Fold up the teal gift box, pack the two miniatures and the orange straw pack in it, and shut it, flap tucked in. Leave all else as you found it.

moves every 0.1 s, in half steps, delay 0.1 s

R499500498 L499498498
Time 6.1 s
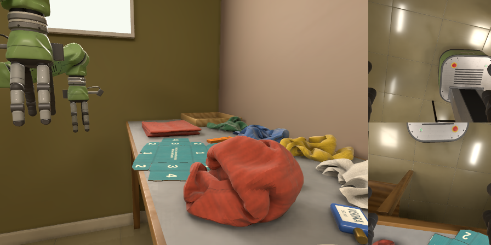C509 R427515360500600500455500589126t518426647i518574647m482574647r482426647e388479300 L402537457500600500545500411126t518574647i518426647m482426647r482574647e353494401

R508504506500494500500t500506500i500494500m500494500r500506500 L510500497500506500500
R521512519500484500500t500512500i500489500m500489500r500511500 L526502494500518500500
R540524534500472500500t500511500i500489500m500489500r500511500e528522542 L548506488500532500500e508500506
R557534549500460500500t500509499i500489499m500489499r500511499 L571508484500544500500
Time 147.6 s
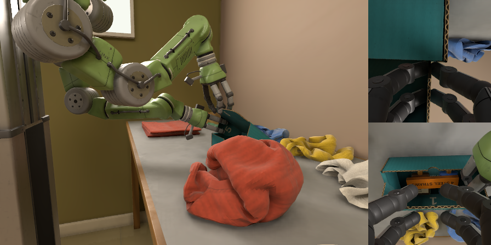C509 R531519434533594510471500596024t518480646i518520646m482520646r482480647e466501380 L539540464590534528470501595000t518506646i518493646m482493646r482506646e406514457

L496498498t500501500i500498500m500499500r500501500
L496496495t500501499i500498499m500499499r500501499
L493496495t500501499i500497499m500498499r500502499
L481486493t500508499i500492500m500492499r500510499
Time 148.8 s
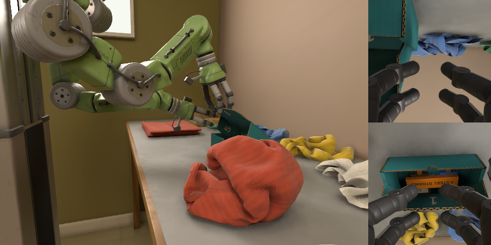C509 R531519434533594510471500596024t518480646i518520646m482520646r482480646e466501380 L527534473589537528470501595024t518520647i518480647m482480647r482520647e394509456

R482528494 L543490535493500529500
R477540491r500499501 L555486521492500533500
R475546490 L558486516490500535500
R475552492 L559488510489502536500
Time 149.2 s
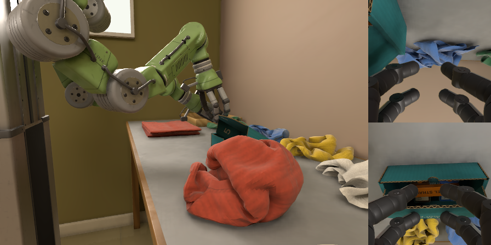C509 R528525433533594510471500596024t518480646i518520646m482520646r482480646e463504378 L536532480579555525470500595024t518520647i518480647m482480647r482520647e408508454

R479554494 L555490503489502536500
R482554494 L550496491491500536500
R485552495 L547500478491500536500
R488546495 L544504468489500536500
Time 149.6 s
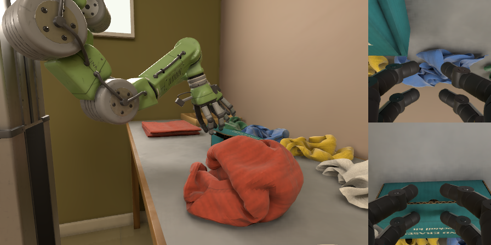C509 R524537432533594510471501596024t518480646i518520646m482520646r482480647e459510373 L548532479562576520470500595024t518520647i518480647m482480647r482520647e432504457

R490538495 L543508464489500536500
R493522498 L543508461490500535500
R496508498 L543508461490500535500
L544510462489500536500
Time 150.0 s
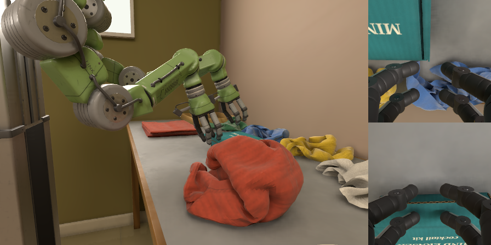C509 R523543432533594510471500596024t518480646i518520646m482520646r482480647e456512370 L557534472541590513470499595024t518520647i518480647m482480647r482520647e453495458

L544510462489500536500
L541508465490500532500
L535508467491500526500
L523514478494500518500
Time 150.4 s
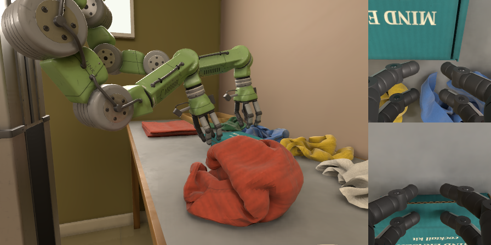C509 R522543432533594510471500596024t518480646i518520646m482520646r482480647e456512370 L566537464517598506470499595024t518520647i518480647m482480647r482520647e476482457

L509518489497500508500
L500512497
hold
Rr500499499 L497498500500500500500
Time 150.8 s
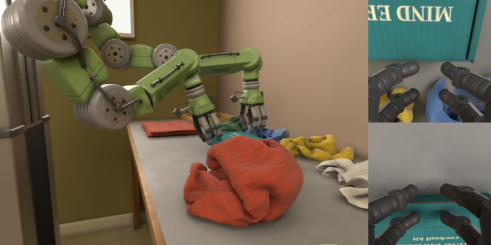C509 R522543431533594510471500596024t518480646i518520646m482520646r482480647e456512370 L568540462510599504470499595024t518520647i518480647m482480647r482520647e484476457

hold
hold
R499500498500498500500 L496510501
R497498497m500500501r500500501 L494520502500498500500
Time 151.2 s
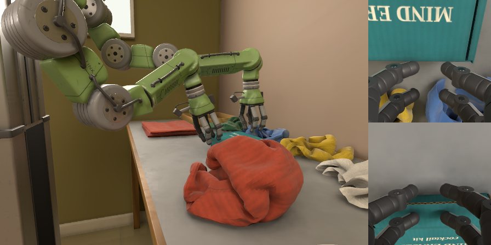C509 R522543431533594510471500596024t518480646i518520646m482520646r482479646e456512370 L568540461510599504470499595024t518520647i518480647m482480647r482520647e484476457

R497498497500498500500r500501501 L493526501
R497500497 L496524501
R499512498e500498500 L496526501500498500500e498518501
R500526500
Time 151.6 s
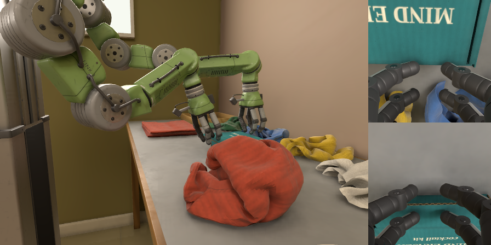C509 R522543431533594510470500595024t518480646i518520646m482520647r482480647e455512369 L568542462510599504469500595023t518520646i518481646m482480647r482520647e484477457

R504534502 Li500499501
R504536502
R503538500 Lt501500501
R499540498 Li500499502
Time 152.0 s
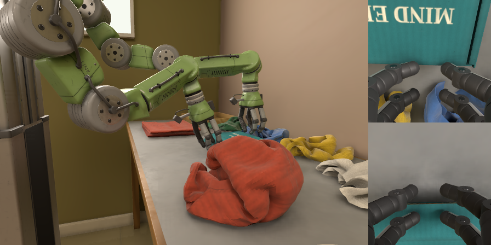C509 R522549431534594511470500595024t518480646i518520646m482520646r482481646e455513368 L568542462510599504469499595023t518520646i518480646m482480647r482520647e485477457

R495538497r500499500
R493530498m500501500 Lt501501501
R503506500r500498500 Li500498502
R515478505
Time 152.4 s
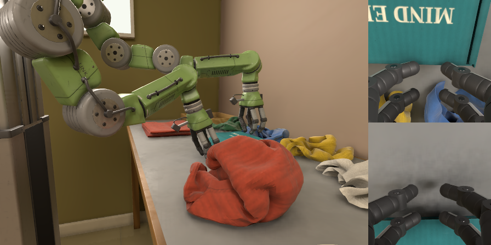C509 R521556430533594510470500595024t518480646i518520646m482519646r482481646e453515366 L568542462510599504469499595023t518520646i518481646m482480647r482520647e485477457

R528460511
R536456514m500502501
R541458515m500503501 Li500497502
R544462515500500500500
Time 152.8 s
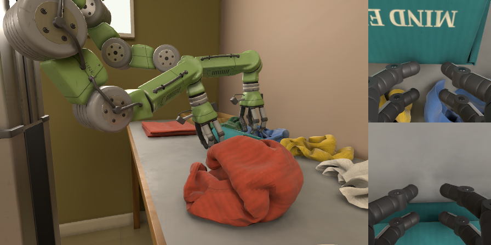C509 R526549432533594510470500595024t518480646i518520646m482518646r482479646e456513370 L568542462511599504469500595023t519520646i518481646m482480647r482520647e485477457

R546466516m500503501
R547470515m500504501r500500501 Li500496503
R544474515
R541478515m500504501
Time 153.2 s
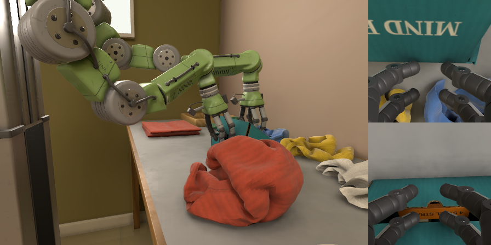C509 R534543435532594510470500595024t518480646i518520646m482519646r482480647e463511376 L568542462511599504469500595022t519520646i518481646m482480647r482520647e485477457

R525486510 Li500495502
R505494503m500503501 L489522499
R482498494
R461496488m500501501 Lt500501501i500494502
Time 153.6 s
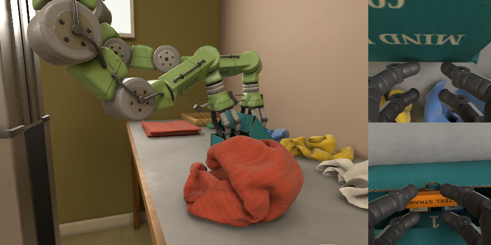C509 R538541436533594510469500595024t518480646i518520646m482522647r482479647e467509379 L568543462511599503468500595023t519520647i518481646m482480647r482520647e485478457

R446482483r500501499
R442462481m500499500
R453440485
R468426490m500498499
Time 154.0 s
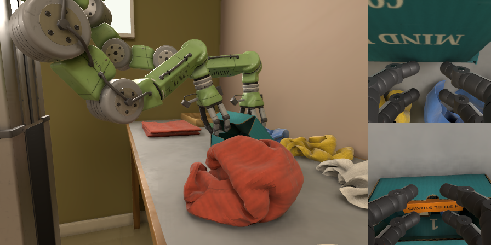C509 R527535433533594511469500595024t518480646i518520646m482522648r482480646e461510375 L568543462511599504468500595023t519519647i518481646m482480647r482520647e484478457

R489430499500500500500m500498499 Lt499502501
R510442505500500497500 Li500494503
R537460513500500494500
R558474519502500490500
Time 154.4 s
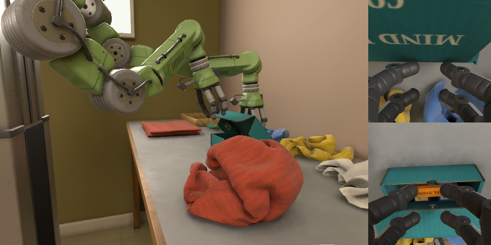C509 R527521433535593511469500595024t518480646i518520646m482521647r482480646e462505376 L568543462511599504468500595023t518519647i518481646m482480647r482520647e484478457

R561484519502500490500
R549490514502500493500 Lt500502501
R528492508 Li500493503
Lt500503501
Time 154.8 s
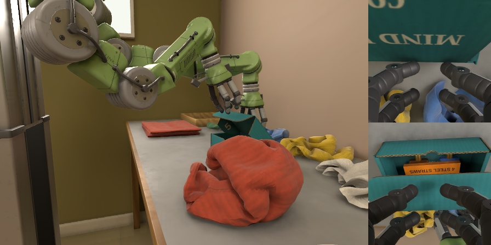C509 R539518436539591512469501595024t518480646i518520646m482520647r482480646e468503382 L568543462511599504468500595022t519519647i518481647m482480647r482520647e484478457

hold
R499500498502500499500
Li500492502
Lt499503500
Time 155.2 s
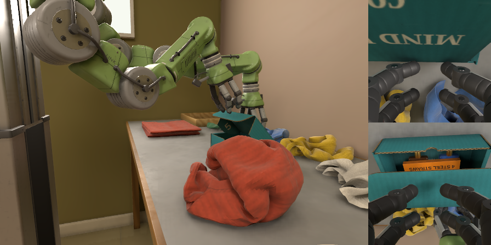C509 R539518436540591513469500595024t518480646i518520646m482520647r482480646e469503382 L568543462511599504468500595023t519520647i518481647m482480647r482520647e484478457

hold
Li500491503
R504500502
R517502504500498500500 Li500491503
R521508503500496500500 Lt500499501
R515516503 Lt501498500
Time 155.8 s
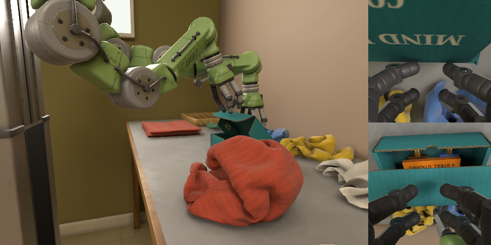C509 R541518437540591513469500595024t518480646i518520646m482520647r482480646e470503383 L568543462511599503468500595025t518522647i518481646m482480647r482520647e484478457

R507524502
R499528498 Li500490504
R497530497500498497500
R497532497502498496500i500501501 L490520498t501498500
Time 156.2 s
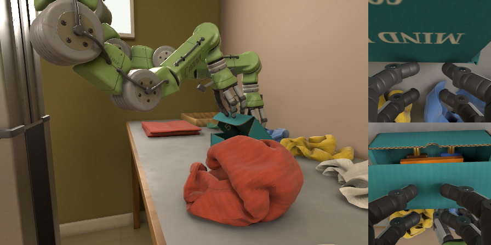C509 R543523437540591513468500595023t518480646i518519646m482520647r482480646e470504382 L568543462511599503468501595024t518521647i518481645m482480647r482520647e484478457

R499534498502500493500 Li500490505
R503532500502500487500t500500501 Lt501498499
R503532500505500485500
R500530497507500484500
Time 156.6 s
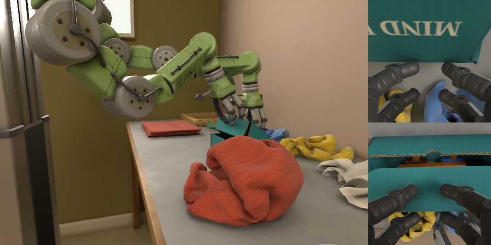C509 R542529437544589515467500594023t518480646i518520646m482520646r482480646e466508379 L568543462511599503469501595024t518521647i518481646m482480647r482520647e484478457

R497524497505500485500 Lt501498499i500489504
R496520498504500486500
R496520498502500487500i500501501
R493518498504500489500t500499500
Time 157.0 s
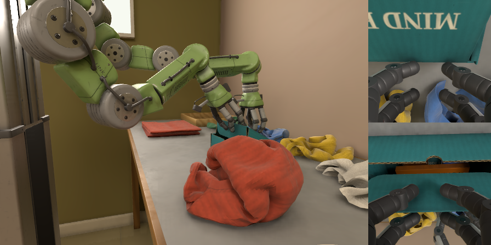C509 R542534437553583518467500594023t519481647i518520646m482520646r482480646e460513374 L568543462511599503469501595024t518521647i518481646m482480647r482520647e484478457

R493518498503500492500
R492518497502500493500 Lt501497499i500488504
R490518495502500493500
R489516496502500493500i500502500m500500501r500499501
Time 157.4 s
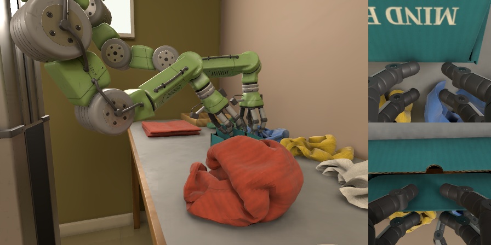C509 R540537436558579520467500594024t519480647i518520647m482520646r482480646e456515370 L568543462511599503469501595024t518521647i518481646m482480647r482520647e484478457

R492512497
R496506498500500497500
Ri500501500 Li500488505
Rm500501500
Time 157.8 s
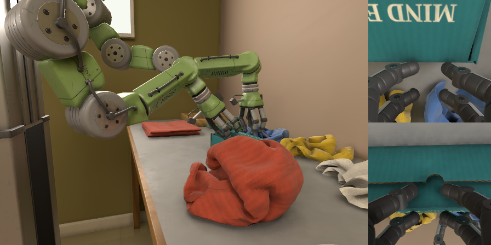C509 R539539436561577521467500594025t519480647i518521647m482520647r482479647e453516367 L568543462511599503469501595024t518520647i518480646m482480647r482520647e484478457

Rr500501500
hold
R496502498500500506500r500501499
R488506495496500514500 Li500487504
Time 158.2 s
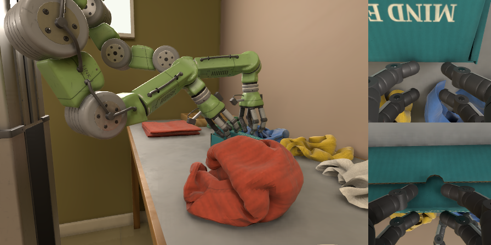C509 R538540436561577521467501594025t519480647i518521647m482520647r482480647e453516367 L568543462511599503469501595024t518520647i518481647m482480647r482520647e484478457

R484514493493500519500i500499500
R488522495491500523500i500499500
R492528497494500518500
R496532498498500510500 Li500487504
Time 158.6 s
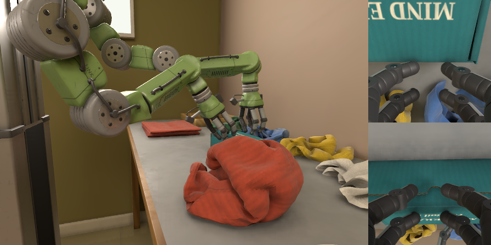C509 R536542434551584518467500594024t519480647i518520647m482520647r482481646e456515369 L568543462511599503469501595024t518520647i518480647m482480647r482520647e484478457

R499526498
R500512500
Rr500499501 Li500487504
R500508497498500501500
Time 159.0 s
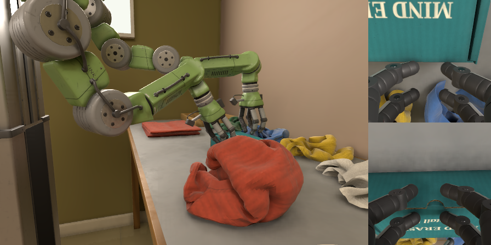C509 R535546434548586517467500594024t519480647i518520647m482520646r482480646e456515369 L568543462511599503469501595024t518520646i518480647m482480647r482520647e484478458

Lt502498500
hold
R499498498m500501501 L492510497i500486504
R499478498 L492490497
R500454494t500499500i500501500m500503501r500497501 L487466498t501500499i500486503m500499500r500502500
R498434486498500501500m500501500r500498500 L476446499503500497500t499502500i500494501
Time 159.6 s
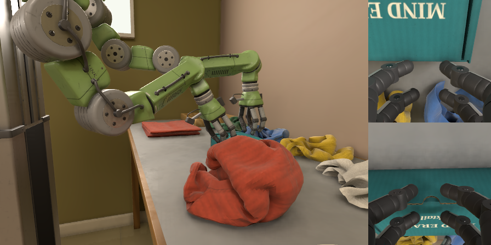C509 R535544434547587517467500594024t519480647i518520647m482521647r482480647e456515370 L567541462510599503469500595032t520518647i518470650m482480647r482520647e484478457

R493434464498500504500t500495500i500505500m500505500r500495500 L453440503502500493500t499506500i500504497m500495500r500504500
R490438442497500508500t500495500i500505500 L424450510504498489500i500508497r500504500
R489444425496500511500 L404460514504498489500t499506500i500506497m500495500r500504500
R490446417495500512500t500493500i500507500m500507500r500493500 L394464514504498489500t499506500i500500499m500495500r500506500
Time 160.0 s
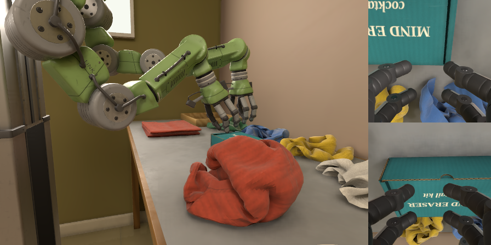C509 R534530425543589516466500594033t519475647i518524647m482525647r482475647e457512369 L556530463516599505468500595035t519523646i518473648m482476647r482524647e472480457

R493446414495500512500t500496500i500504500m500504500r500496500 L394464514505498488500i500498499m500495500e394536499
R493448414495500512500t500492500i500509500m500508500r500491500 L394462514507498489500t500506500i500494500m500493500r500507500
R493456424493502511500t500498500i500503500m500503500r500497500 L394464514505498490500i500496500m500496500r500504500
R495466441494502508500t500493500i500508500m500507500r500493500 L394466514504498489500t500507500i500493500m500493500r500507500e400526496
